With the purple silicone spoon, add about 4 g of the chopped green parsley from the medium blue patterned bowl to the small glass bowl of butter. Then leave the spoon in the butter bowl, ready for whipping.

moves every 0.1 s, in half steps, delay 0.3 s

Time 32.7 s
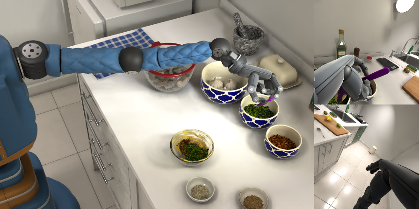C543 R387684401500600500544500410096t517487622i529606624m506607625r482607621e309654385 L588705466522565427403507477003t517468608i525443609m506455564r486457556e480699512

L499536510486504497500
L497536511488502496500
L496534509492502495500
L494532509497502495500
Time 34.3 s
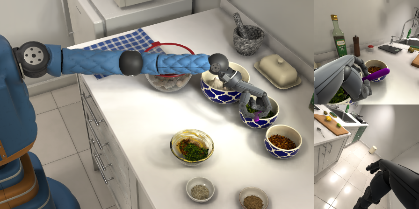C543 R387684401500600500544500410096t517487622i529606624m506607625r482607621e309654385 L585730474513580442401510491003t517468608i525443609m506455564r486457556e479707518

L476498487532516502500
L479500485532516502500
L480500482531516505500
L479500480529518506500
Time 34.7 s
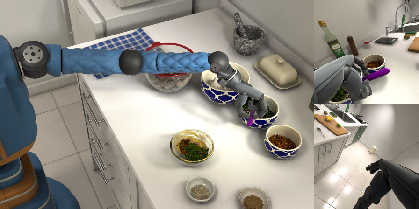C543 R387684401500600500545500410096t517487622i529606623m506607625r482607621e309654385 L580731473507592461401509504003t517468608i525443609m506455564r486457556e479705516

L474498481529520506500
L474494483528520504500
L470486485526522505500
L467482487525522506500
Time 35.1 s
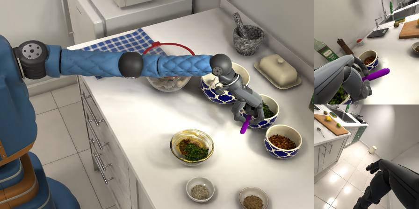C543 R387684401500600500544500410096t517487622i529606624m506607625r482607621e309654385 L577732469500599483402503519003t517468608i525443609m506455564r486457556e480701508

L472484492519518505500
L478488495514514503500
L487492498
L493494500
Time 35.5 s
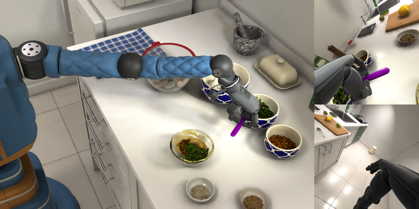C543 R387684401500600500544500410096t517487622i529606624m506607625r482607621e309654385 L571730467495600503406494534003t517468608i525443609m506455564r486457556e480697502

L494496501
hold
hold
hold
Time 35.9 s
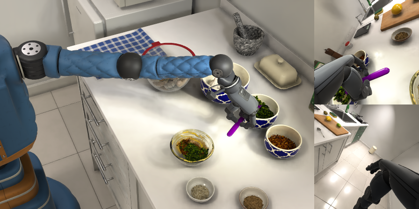C543 R387684401500600500544500410096t517487622i529606624m506607625r482607621e309654385 L569729466494600507408491538003t517468608i525443609m506455564r486457556e480696500

hold
L486496497499502498500
L475496489499504498500
L458496481501506497500e501526544
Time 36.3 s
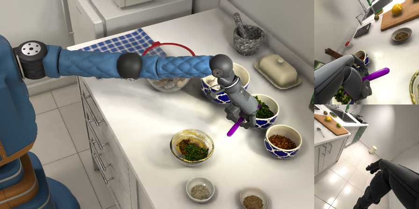C543 R387684401500600500545500410096t517487622i529606624m506607625r482607621e309654385 L569729466494600507408491538003t517468608i525443609m506455564r486457556e480696500

L443496471500506496500
L427496465499508498500
L420496460499510498500
L418496456499510498500
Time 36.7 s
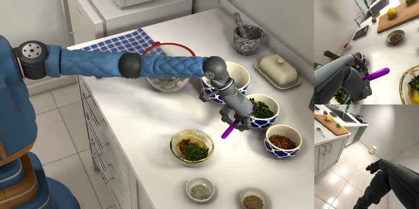C543 R387684401500600500545500410096t517487622i529606624m506607625r482607621e309654385 L564729463496600508409493541003t517468608i525443609m506455564r486457556e480701507

L416498455500510500500
L418496454498510501500
L419496455498510501500
L420496457498510501500
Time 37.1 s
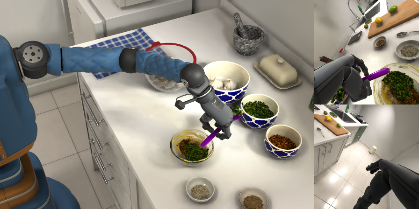C543 R387684401500600500544500410096t517487622i529606623m506607625r482607621e309654385 L547729453499600508412495547003t517468608i525443609m506455564r486457556e479704519

L420496457499510503500
L423496458499510503500
L426496458498508504500
L430496461495506508500
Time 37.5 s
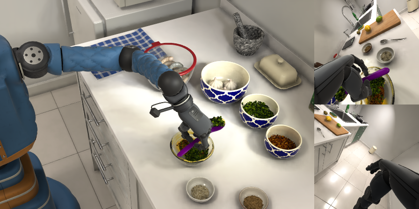C543 R387684401500600500545500410096t517487622i529606624m506607625r482607621e309654385 L530729443499600507416496554003t517468608i525443609m506455564r486457556e479704521

L436494464492506510500
L446494469490506511500
L457494475492504510500e501506486
L470494481494502509500e501500490
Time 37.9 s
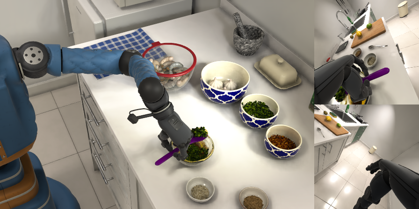C543 R387684401500600500544500410096t517487622i529606624m506607625r482607621e309654385 L514729434496600505419494559003t517468608i525443609m506455564r486457556e479707518

L479494489e501502490
L489496497498500504500
hold
hold
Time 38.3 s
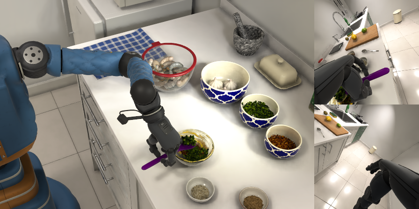C543 R387684401500600500544500410096t517487622i529606624m506607625r482607621e309654385 L506729428489599499421492561003t517468608i525443609m506455564r486457556e479707516

hold
hold
hold
L500498500
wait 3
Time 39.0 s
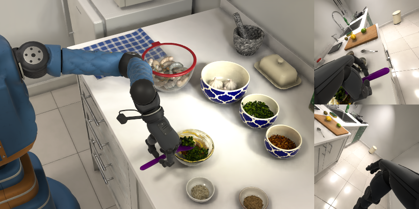C543 R387684401500600500545500410096t517487622i529606623m506607625r482607621e309654385 L505729428488599498421491561003t517468608i525443609m506455564r486457556e479707516

L498486501494500506500
L499474503488500514500
L500466504483502522500
L501464506479502527500
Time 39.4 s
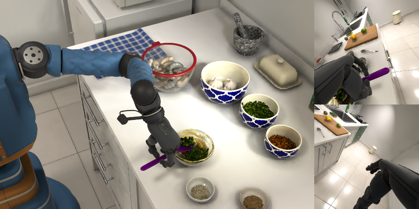C543 R387684401500600500545500410096t517487622i529606624m506607625r482607621e309654385 L506729428487599498421491561003t517468608i525443609m506455564r486457556e479708516

L505462509477500528500
L508462509477500528500
L511464510478502530500
L513464513478502530500
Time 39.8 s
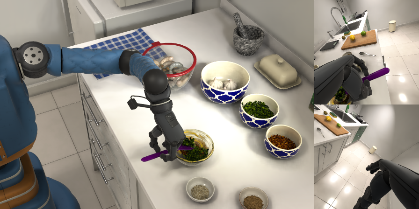C543 R387684401500600500545500410096t517487622i529606624m506607625r482607621e309654385 L506722428470594484424486563003t517468608i525443609m506455564r486457556e479706519

L515466517477500528500
L518468517477498528500
L520468518477500528500
L520472518477500528500
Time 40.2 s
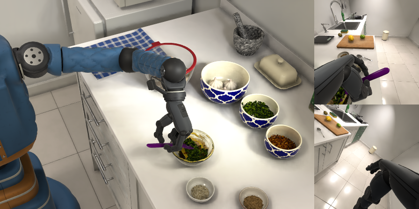C543 R387684401500600500545500410096t517487622i529606624m506607625r482607621e309654385 L508714430450581470428481567003t517468608i525443609m506455564r486457556e479705521

L516478518481500523500
L512484516485500518500
L506488510492500510500
hold
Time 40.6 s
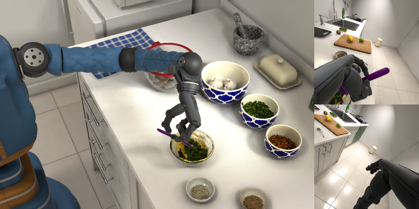C543 R387684401500600500545500410096t517487622i529606624m506607625r482607621e309654385 L513708433435562457432478570003t517468608i525443609m506455564r486457556e478706522

L496496500500500500500
hold
Lt503490495
hold
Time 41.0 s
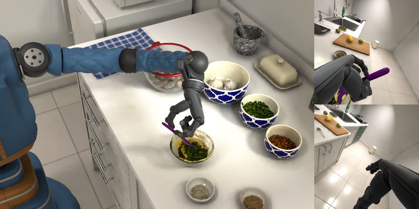C543 R387684401500600500545500410096t517487622i529606623m506607625r482607621e309654385 L515706435431556454434478572003t517468608i525443609m506455564r486457556e478707522

hold
L495496503
hold
hold
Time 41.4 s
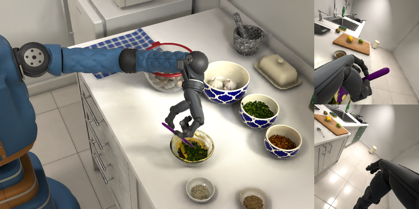C543 R387684401500600500544500410096t517487622i529606624m506607625r482607621e309654385 L515706434431556454434477571003t517468608i525443609m506455564r486457556e478707522

hold
hold
hold
hold
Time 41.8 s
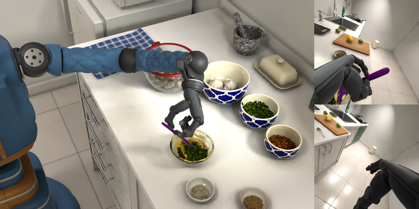C543 R387684401500600500544500410096t517487622i529606624m506607625r482607621e309654385 L514706435431556454434477571003t517468608i525443609m506455564r486457556e478707522

L496498500502500499500
L493506500505500492500
L492514498512500486500
L489524497517500478500
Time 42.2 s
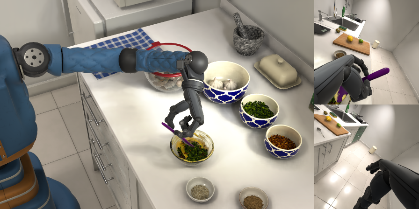C543 R387684401500600500544500410096t517487622i529606624m506607625r482607621e309654385 L514706435431556454434477571003t517468608i525443609m506455564r486457556e478707522

L488532496519500474500
L491536496522500470500
L492538498522500470500
L493538500519500474500
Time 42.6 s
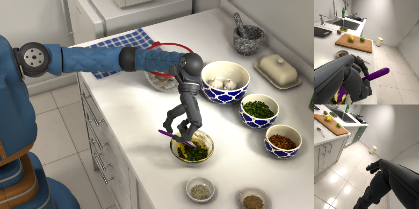C543 R387684401500600500545500410096t517487622i529606624m506607625r482607621e309654385 L513711434439568460431479569003t517468608i525443609m506455564r486457556e478706523

L493538500519500477500
L495536499517500478500
L496536500517500478500
L497536502515500479500
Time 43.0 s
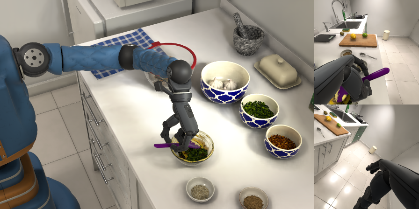C543 R387684401500600500544500410096t517487622i529606624m506607625r482607621e309654385 L513721434454585473427482566003t517468608i525443609m506455564r486457556e478705525

L497530502513500483500
L497522502511500487500
L497516502507500489500
L497512502505500492500
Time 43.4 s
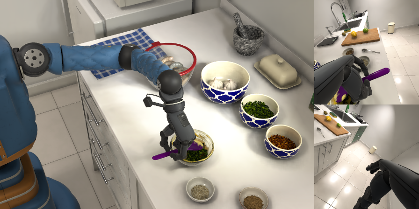C543 R387684401500600500544500410096t517487622i529606624m506607625r482607621e309654385 L513730434469594484425486564003t517468608i525443609m506455564r486457556e478705525

L499506503504500495500
L498502501
hold
L497498502
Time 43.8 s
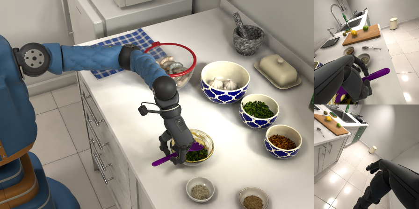C543 R387684401500600500544500410096t517487622i529606624m506607625r482607621e309654385 L514734434475596489424488563003t517468608i525443609m506455564r486457556e478706525

hold
hold
hold
hold
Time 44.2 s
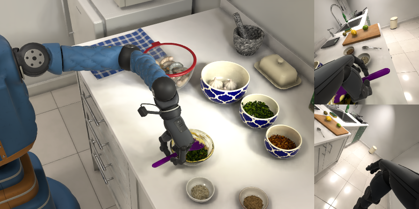C543 R387684401500600500545500410096t517487622i529606623m506607625r482607621e309654385 L514734434476596489424488563003t518468608i525443609m506455564r486457556e478706525

hold
hold
hold
hold
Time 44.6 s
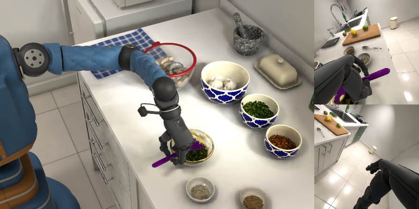C543 R387684401500600500545500410096t517487622i529606624m506607625r482607621e309654385 L514734434476596489424488563003t518468608i525443609m506455564r486457556e478706525

Lt503491496i500507497
Lt501496498i500503499
Lt500501500i500499500
hold
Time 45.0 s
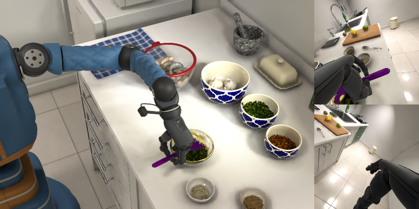C543 R387684401500600500545500410096t517487622i529606624m506607625r482607621e309654385 L514734434476596490424488563003t518468608i525443609m506455564r486457556e478706525

Lt500502500i500498500
Lt500503500i500497500
Lt500505500i500494500m500500501r500500501
Lt500510501i501489500m500501505r500501505
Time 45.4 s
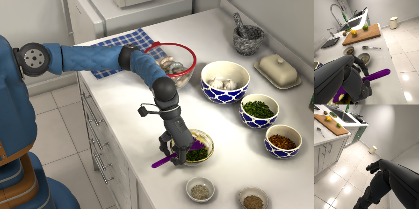C543 R387684401500600500545500410096t517487622i529606623m506607625r482607621e309654385 L514734434476596490424488563004t517469608i525442609m506455564r486457556e478706525

Lt500507501m500502507
Lt500503500m500501508r500501505
Lm500500506r500501505
Lt500499499r500501505
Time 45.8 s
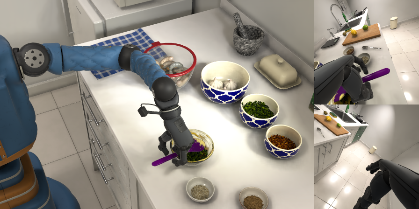C543 R387684401500600500545500410096t517487622i529606624m506607625r482607621e309654385 L514734434476596489424488563015t517476608i526434609m506456566r487458559e478706525

Lm500500502r500501504
hold
Lm500500501r500501501
hold
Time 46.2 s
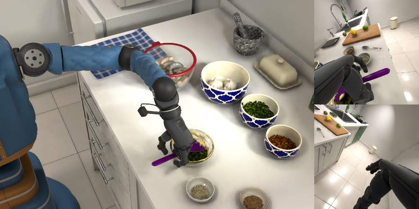C543 R387684401500600500545500410096t517487622i529606624m506607625r482607621e309654385 L514734434476596489424488563018t518477608i526430609m506456574r487459565e478706525

hold
hold
hold
hold
